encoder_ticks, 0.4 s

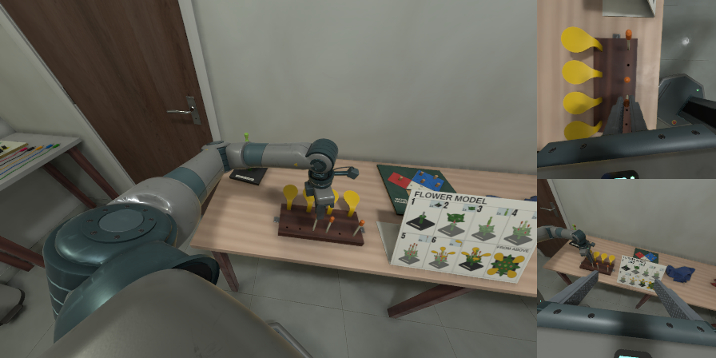R joints 30 99 36 123 -50 84 14, 352 -360 1479, 63 46 -62, 60 -80 2, 128. L joints 61 40 -64 124 -110 98 27, 519 147 982, 11 -13 -99, -75 -66 0, 13. Torso joints 786. Base. Head 39 44. Camera 117 51 1515, 55 46 -70, 63 -77 0
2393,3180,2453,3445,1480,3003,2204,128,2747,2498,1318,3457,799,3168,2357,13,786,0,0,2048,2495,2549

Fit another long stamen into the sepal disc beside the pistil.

2392,3181,2453,3445,1481,3002,2204,128,2796,2546,1366,3425,873,3192,2321,0,786,0,0,2048,2495,2549
